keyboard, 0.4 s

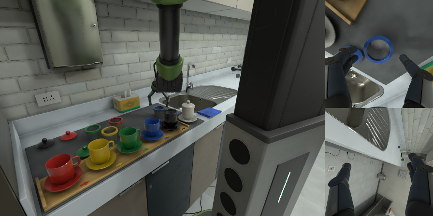R 510 229 1047, 17 52 83, 11 -85 51, 126, tips 0 -75 146, 12 74 147, -12 74 147. L -27 385 978, 0 100 0, -99 0 17, 96, tips 0 57 145, 12 -56 147, -12 -56 147. Base. Camera 482, 0 39 92, 100 1 0

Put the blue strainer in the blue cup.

L> f20 x19 thumb 0 -13 0 index 0 13 0 middle 0 12 0
